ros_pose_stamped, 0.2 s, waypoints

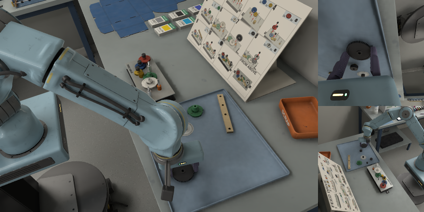R 471 -383 23, 1 -1 -100, -98 20 -1, 54. Base. Camera 396 -674 589, 16 67 -73, 92 -36 -12
pose: {position: {x: 0.4706, y: -0.3828, z: 0.0233}, orientation: {x: -0.632, y: 0.775, z: -0.005, w: 0.002}}
gripper: {position: 0.0536}
base: {forward: 0.0000, left: 0.0000, turn_left: 0.000}

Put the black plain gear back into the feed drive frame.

pose: {position: {x: 0.4710, y: -0.3808, z: 0.0488}, orientation: {x: -0.632, y: 0.775, z: -0.005, w: 0.002}}
gripper: {position: 0.0441}
base: {forward: -0.0001, left: 0.0000, turn_left: 0.000}
